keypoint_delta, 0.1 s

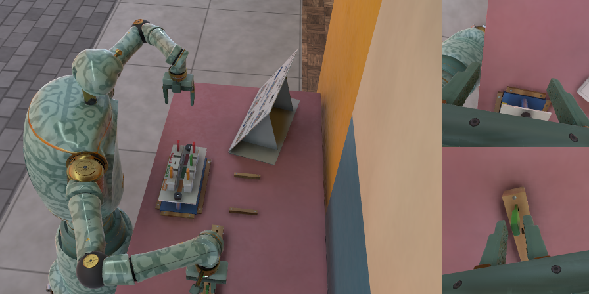R -23 1312 732, 0 100 1, -99 0 12, 22. L -147 1253 1502, -1 100 1, 99 1 -13, 90. Base. Camera 2244, 1 71 71, 100 -1 0

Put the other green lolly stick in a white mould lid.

R500515501500499499500499499 L500500500
